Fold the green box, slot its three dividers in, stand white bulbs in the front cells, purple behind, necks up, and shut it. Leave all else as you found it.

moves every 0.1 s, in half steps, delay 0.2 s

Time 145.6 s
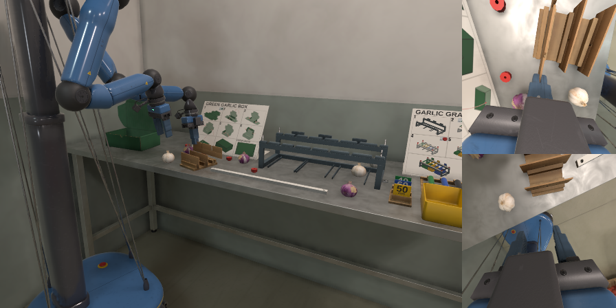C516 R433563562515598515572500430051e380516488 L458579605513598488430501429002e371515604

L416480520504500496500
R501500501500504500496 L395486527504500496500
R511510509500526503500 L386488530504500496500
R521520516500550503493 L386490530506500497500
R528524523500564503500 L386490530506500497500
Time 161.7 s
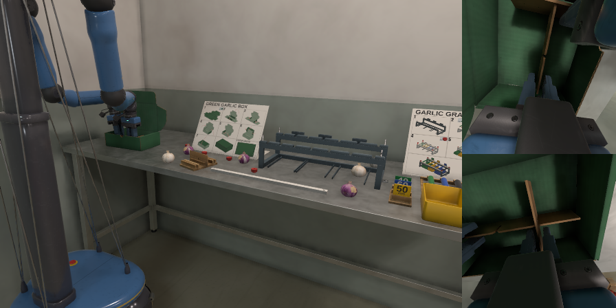C516 R368593656501600503591500458018e377524576 L345592674515599492457500409018e293525612

R501446497 L497446499500498500500
R503428496500498500500 L496428495500494500500
R511428490500496500500 L490424489500486500506
R527448478500492500500 L477438475499468498500
R545472464500484500503 L462458461499450498513
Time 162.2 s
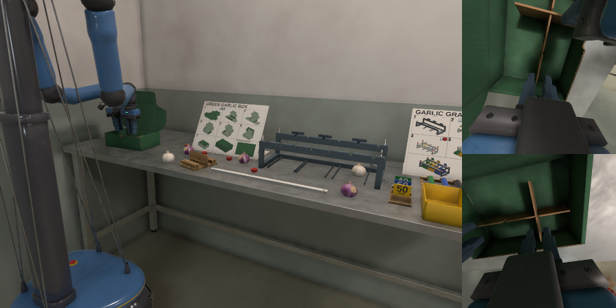C516 R369578655501600504591500459018e378524574 L344578673516599494462500407018e291525610

R569490445500476500500 L452472450500438500500
R589502432502470499500 L448480445502432499514
R598508425502468499500 L445484444501430497500
R595508424502468499500 L445484444499430498506
R596508426502468499500 L446484446500430500500
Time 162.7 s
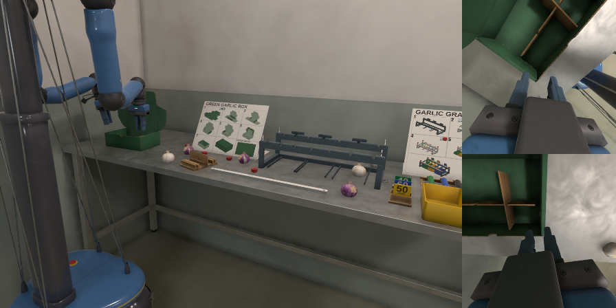C516 R389575640500600505598501481021e381527558 L331570660518598505519501402037e279526591

R597508428502468499503 L444484447500430500506
R596508426502468499500 L444484447499430498500
R596508426502468499500 L444484447501430497506
R598508425501468497500 L447484448502434499500
R598508425501466497503 L455486455500444500500
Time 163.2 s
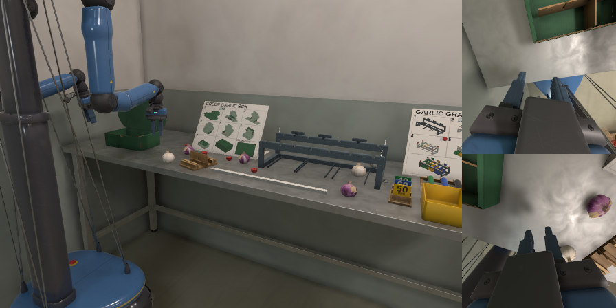C516 R415577620497600507599502511024e377527546 L316565645513598516576500435055e265521570

R598508425502466499500 L476494476500468500500
R598508427502468499500 L493500494500490500500
R599508429501468497500
R598508427499468498500
R598508425500468500500
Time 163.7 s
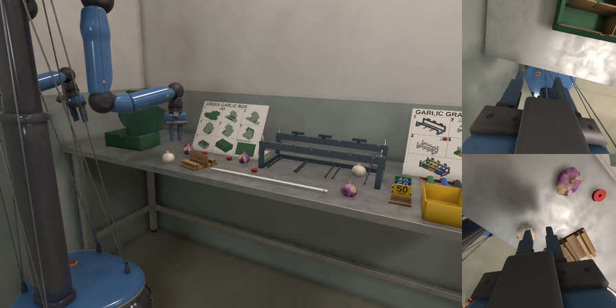C516 R441579599495600509591501542027e378527550 L310563639509598519591500458055e259517564

R598508425502468499503
R598506425501468497500
R588504432501470497500
R552504460
R519502489
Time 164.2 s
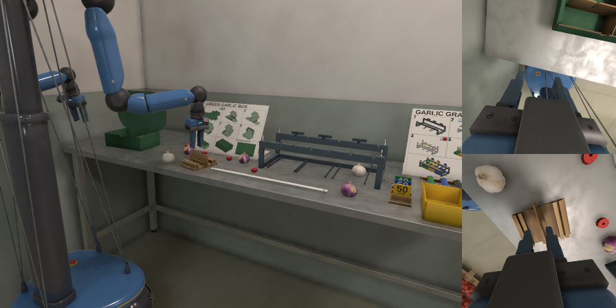C516 R467581579493599509575500567030e393526555 L310563639509598519590500457055e259517564

R503500501497498499500
hold
R498498501500500500500
hold
R502500499
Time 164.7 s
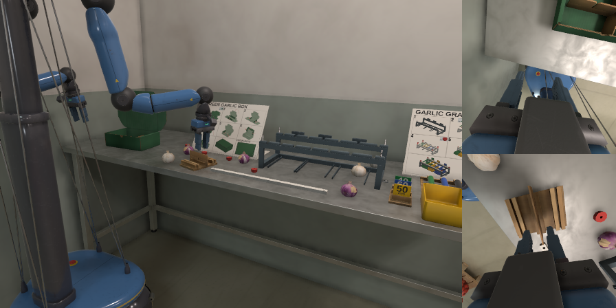C516 R469581578493599508573500568030e395525555 L310563639509598519590500457055e259517564

hold
hold
hold
hold
R498500501
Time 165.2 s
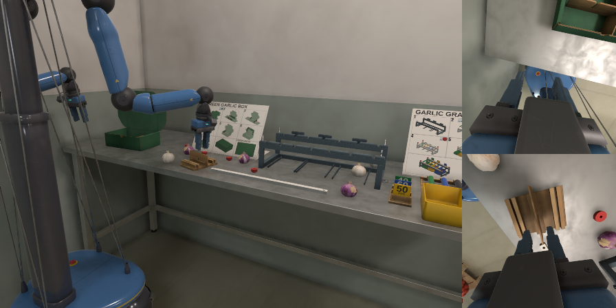C516 R469581578493599508573500568030e395525555 L310563639509598519590500457055e259517564

R498500501 L500498500
hold
hold
R500502500500500500497
R502520499500496500500
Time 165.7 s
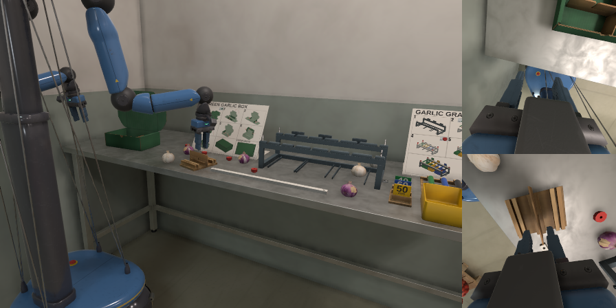C516 R469581578493599508573500568030e395525555 L310563639509598519590500457055e259517564

R504540498499492498500
R504544498499494498500
R502536499500498500497
R500520500
hold
